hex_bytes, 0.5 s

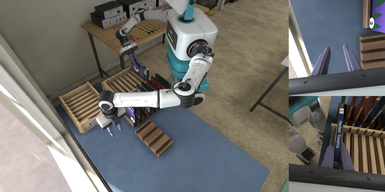R -53 791 951, 47 71 -53, -75 0 -66, 14. L -152 765 406, 0 100 0, 75 0 66, 38. Base. Camera 1693, -1 77 64, 100 1 0

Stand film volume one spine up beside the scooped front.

6F37FB8DF8058647FEC67800800800800800800B3D800800800
